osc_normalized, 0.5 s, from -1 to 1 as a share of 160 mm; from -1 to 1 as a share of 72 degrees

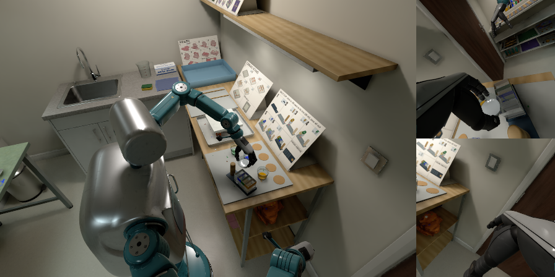R 495 -293 1027, 0 28 -96, 100 2 0, 71, tips 15 -12 123, 16 105 124, 6 43 74. L 495 148 1036, -7 -5 -100, -61 79 0, 48, tips 15 -14 124, 21 -77 125, 4 -77 125. Base. Camera 183 -503 1832, 16 73 -66, 96 -26 -6

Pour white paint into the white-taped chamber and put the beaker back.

[0.000, 0.000, 0.000, 0.000, 0.000, 0.000, -0.47, 0.000, 0.000, 0.000, 0.000, 0.000, 0.000, 0.000, 0.000, 0.000, -0.012, 0.004, -0.013, 0.024, -0.034, 0.000, 0.31, 0.000, 0.000, 0.000, 0.000, 0.000, 0.000, 0.000, 0.000, 0.000, 0.000, 0.000, 0.000]
